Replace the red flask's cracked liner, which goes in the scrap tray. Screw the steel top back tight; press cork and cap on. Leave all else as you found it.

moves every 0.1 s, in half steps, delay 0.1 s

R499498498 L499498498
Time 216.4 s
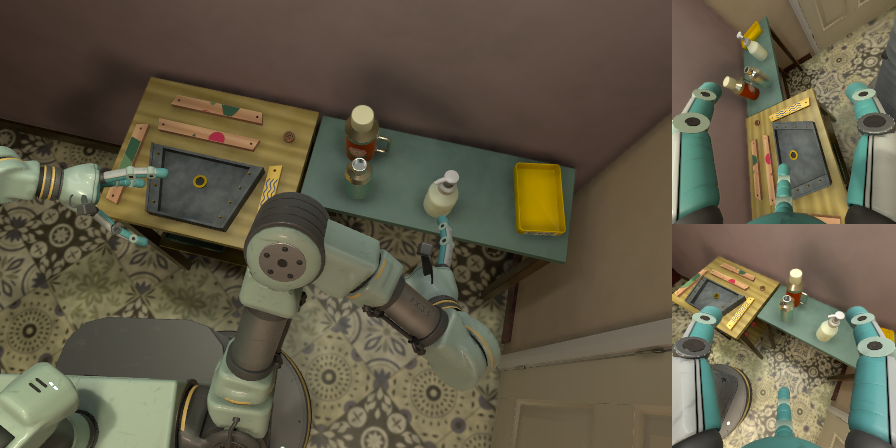C572 R527711306478563575592539494142t500418647i571541647m429541647e484644290 L405727336579561505493518402142t500582647i571459647m429459647e305733316

R499492498 L499492498
R499480498e499486506 L499480498e500484500
R498462497e499468506 L499462496e500466500
R498444497e498452504 L499444496e501448502
R499432496e494446502 L499432496e502440503
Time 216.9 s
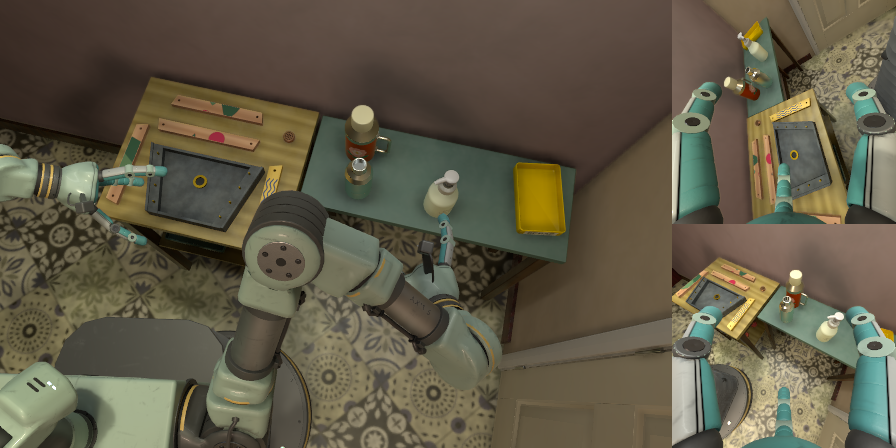C572 R527709306478563575592539494142t500418647i571541647m429541647e484642290 L405725336579561505493518402142t500582647i571459647m429459647e306731316

R501436497e495448503 L499436498e502442503
R499440498e496450505 L499440498e501446502
R499446498e499450506 L499446498e500450500
R499444498e499450506 L499446498e500450500
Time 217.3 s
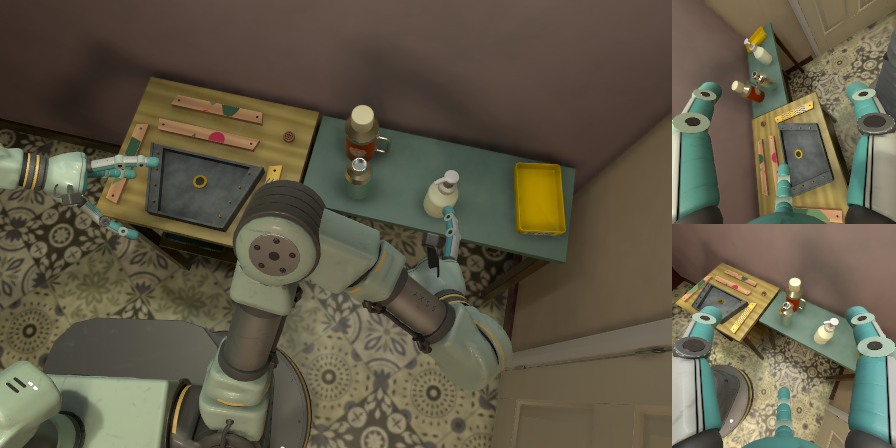C572 R527698306478563575592539494142t500418647i571541647m429541647e483633290 L405714336579561505493518402142t500582647i571459647m429459647e306721317

R498448497e500452507 L499448498e500452500
R498456497e504456509 L498458497e498458497
Re505472511 L498474497
hold
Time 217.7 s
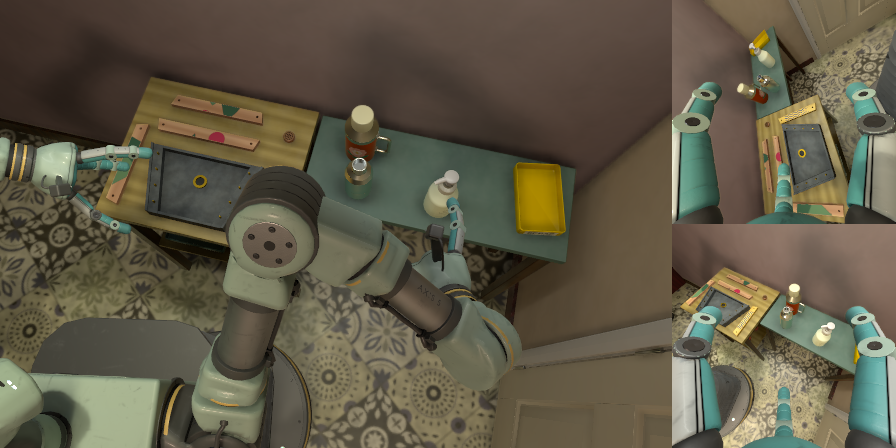C572 R527690306478563575592539494142t500418647i571541647m429541647e483624290 L405706336579561505493518402142t500582647i571459647m429459647e306712317

hold
hold
hold
hold
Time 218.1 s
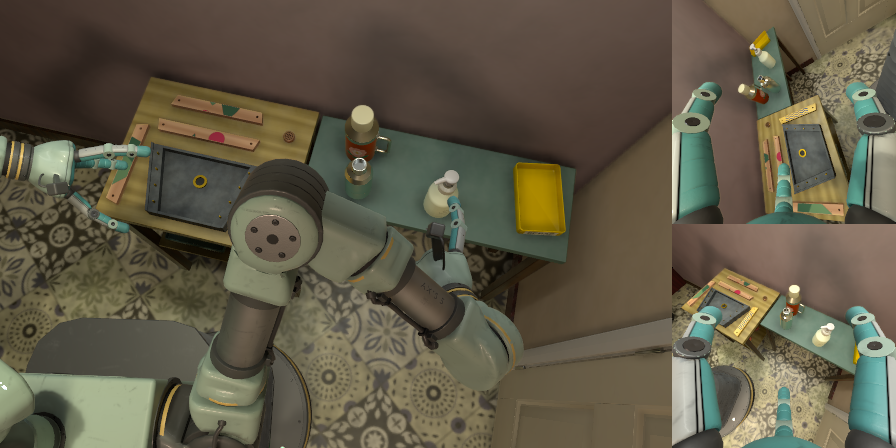C572 R527689306478563575592539494142t500418647i571541647m429541647e484622291 L405705336579561505493518402142t500582647i571459647m429459647e305711316

hold
R499496496
R501498494499502498500
R503502491496502498500
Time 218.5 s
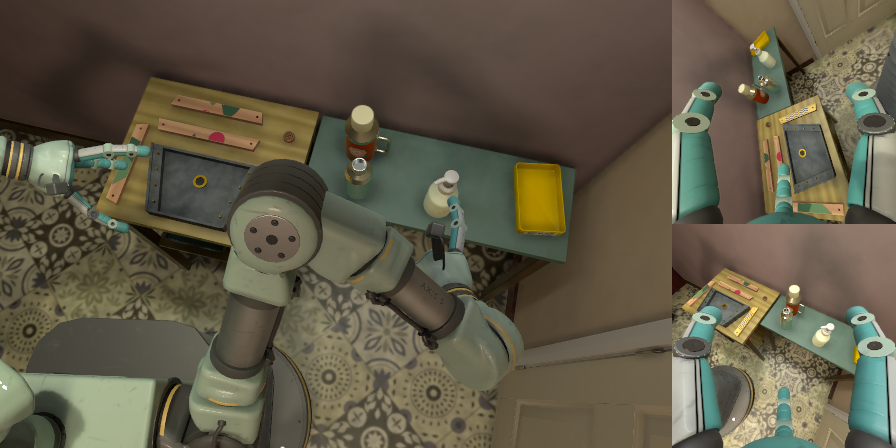C572 R527689306478563575592539494142t500418647i571541647m429541647e484622290 L405705336579561505493518402142t500582647i571459647m429459647e305711316

R507506488493504497500
R509510485492504498500
R512512478491506497500
R514514474488508496500e503526527
